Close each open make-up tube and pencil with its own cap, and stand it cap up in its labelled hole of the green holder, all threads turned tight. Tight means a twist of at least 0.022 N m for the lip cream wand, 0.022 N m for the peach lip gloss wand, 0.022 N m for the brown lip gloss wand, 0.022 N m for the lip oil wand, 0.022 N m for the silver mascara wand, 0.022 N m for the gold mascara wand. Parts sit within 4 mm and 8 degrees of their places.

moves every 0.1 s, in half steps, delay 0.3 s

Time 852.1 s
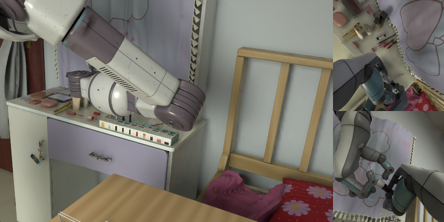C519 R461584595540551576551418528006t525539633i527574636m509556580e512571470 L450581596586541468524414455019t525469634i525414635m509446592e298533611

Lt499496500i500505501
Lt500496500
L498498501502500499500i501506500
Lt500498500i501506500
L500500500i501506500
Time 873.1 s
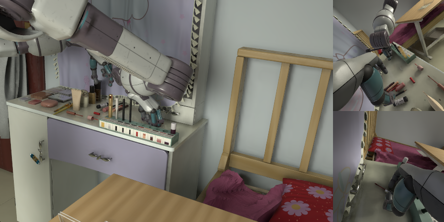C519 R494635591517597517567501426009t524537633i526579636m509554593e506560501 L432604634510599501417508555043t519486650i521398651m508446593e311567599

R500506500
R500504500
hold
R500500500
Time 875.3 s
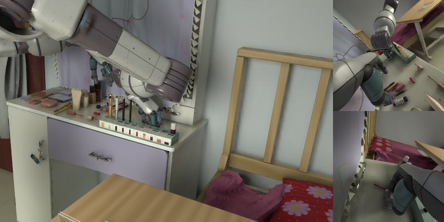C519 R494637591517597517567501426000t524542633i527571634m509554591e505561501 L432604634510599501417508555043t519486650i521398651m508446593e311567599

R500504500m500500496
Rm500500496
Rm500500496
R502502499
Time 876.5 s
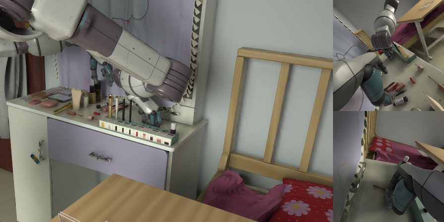C519 R494637591517597517567501426000t524543632i528570635m509555579e505561501 L433603634510599501416508553043t519486650i521398651m508446593e311567599

R491446491486468513500e532458488 L523492498497464497500
R490450487487464515500e534458483 L523496498496462495500
R488454488488464516500e532462479 L524498500497462497500
R490454487489462516500e531462477 L524498500497462497500
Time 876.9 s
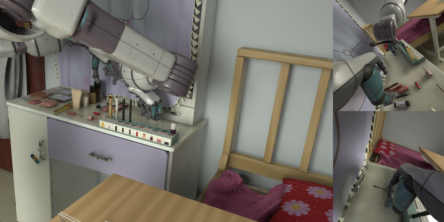C519 R492627590511598513577500436000t524543633i527570635m509556578e509557499 L436602634511599500407510536043t519486650i521398651m508446593e310568598

R491454489490462517500e530458478 L524500500496462495500
R490456487490462517500e535442480 L523508498496462495500
R489452490491464519500e536434482 L525508498496462495500
R488454488493464518500e533446475 L525510498497468497500
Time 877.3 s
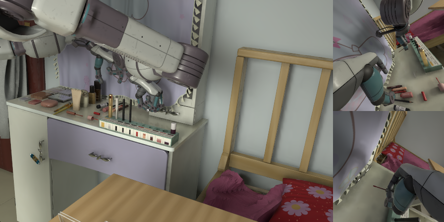C519 R490619588499600507589504455000t523543633i527570635m509556578e515549496 L441601634512599501402512514043t519486650i521398651m508446593e309570596

R490456487494464520500e527462468 L525514498499478498500
R490456487496462521500 L526514499501498497500
R492456486496462521500 L526518499504520498500
R491456489499464522500 L524522500508540499500
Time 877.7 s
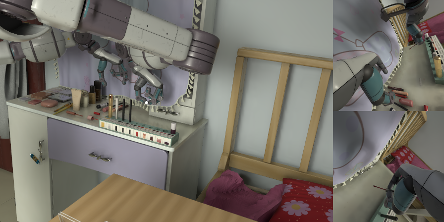C519 R487609584485599498597514481000t523543633i527570635m509556578e522538492 L446603634514599500402514486043t519486650i521398651m508446593e309574593

R490454491500466524500 L524524500510552498500
R490456487500466524500 L524528500510556498500
R490456487502466523500e519476459 L527528501510556498500
R492458486503466523500e517478460 L526530499511556500500
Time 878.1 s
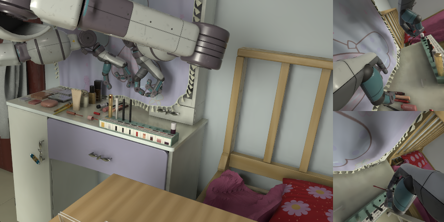C519 R484599582472596491596528506000t523543633i527570635m509556578e527532484 L451607633516599502401516503043t519486650i521398651m508446593e314575593

R493462490503470523500e514482463 L525534498511556500500
R494472492503478516500 L523542498511556500500
R497482497503488512500 L524548500509552500500
R497494499 L518552501507542501500
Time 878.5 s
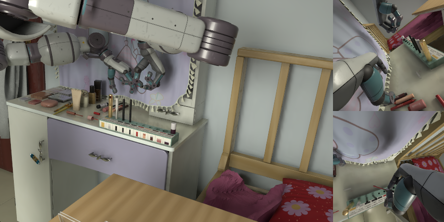C519 R481591579461590484586542529000t523543633i527570635m509556578e530527477 L456613633518598502410515541043t519486650i521398651m508446593e325572596

L513548501506530499500
Rt503508497i501493497 L506536499504516500500
L502522499
L500508500
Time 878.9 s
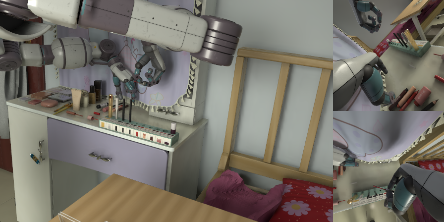C519 R481588578456588482580548536000t523543633i527570635m509556578e532526473 L461622633519598501429513569043t519486650i521398651m508446593e339570597

hold
hold
hold
L500504500
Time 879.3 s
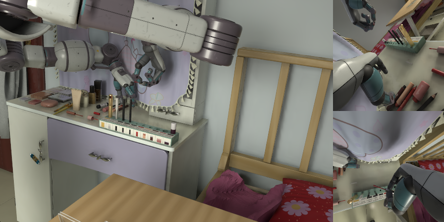C519 R480588578456588482580548536000t524544633i527570635m509556578e532526473 L461626633519598502432512573043t519486650i521398651m508446593e343570596

L500506500
L500508500
L500508500
L500508500
L500508500
L500508500
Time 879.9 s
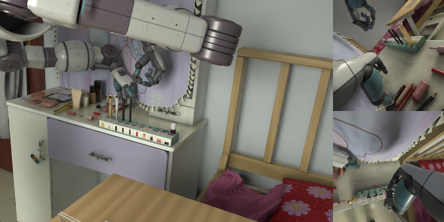C519 R480588578456588482580548536000t524544633i527570635m509556578e532526473 L461627633519598502432512572043t519486650i521398651m508446593e343571596

L500508500
L500506500
L500506500
L500506500
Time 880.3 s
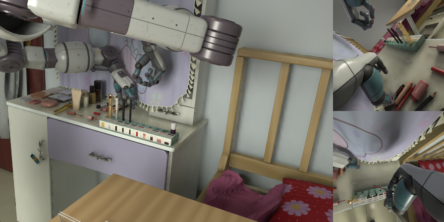C519 R481588578456588482580548536000t524544633i527570635m509556578e532526473 L461629633519598502432512572043t519486650i521398651m508446593e343571596

L500506500t501500500
L500504500t500501500
L498504501t501500500
L498504501
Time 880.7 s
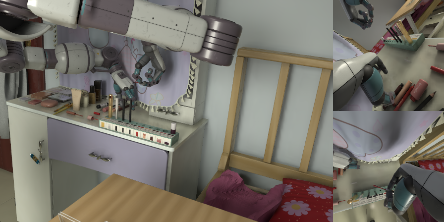C519 R481588578456588482580548536000t524544633i527570635m509556578e532526473 L461630633519598502432512572043t519486650i521398651m508446593e344572595

L500500500t500499500
hold
Lt500499499
hold
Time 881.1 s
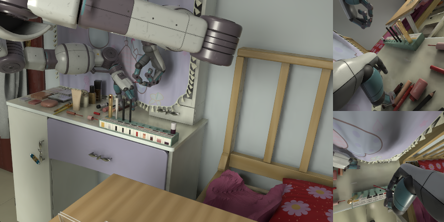C519 R480588578456588482580548536000t524544633i527570635m509556578e532526473 L461631633519598502432512572043t520486650i521398651m508446593e344572595

Lt500498499
Lt500500501
hold
L501500497t500502501
